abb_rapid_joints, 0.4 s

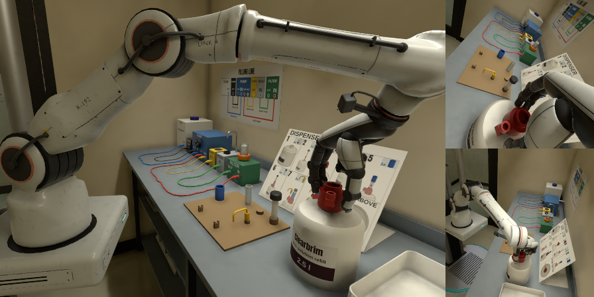R joints 20 46 54 -6 117 -152, 684 -108 960, -1 -1 -100, -3 100 -1, 70, tips 21 21 177, 33 112 178, 9 112 178, -14 57 94, -30 56 84. Torso joints 444. Base. Camera 353 -560 1182, 17 96 -24, 99 -17 2
MoveAbsJ [20.2,45.6,54.0,-5.6,116.8,-152.3], vmax, fine, tool0;
g_MoveTo 69.9;
Set_thumb [21.4,20.9,176.7];
Set_index [33.3,112.2,178.1];
Set_middle [9.0,112.1,178.1];
Set_ring [-13.7,56.9,93.7];
Set_little [-30.5,55.9,84.4];
Set_torso [443.7];
Set_base [0.0,0.0,0.0];

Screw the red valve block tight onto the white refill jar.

MoveAbsJ [19.5,47.8,50.2,-9.2,121.9,-157.5], vmax, fine, tool0;
g_MoveTo 57.0;
Set_thumb [21.5,27.8,176.3];
Set_index [33.3,105.6,177.6];
Set_middle [9.0,104.5,177.7];
Set_ring [-14.2,56.9,93.9];
Set_little [-29.9,56.0,84.1];
Set_base [-0.1,0.0,0.0];
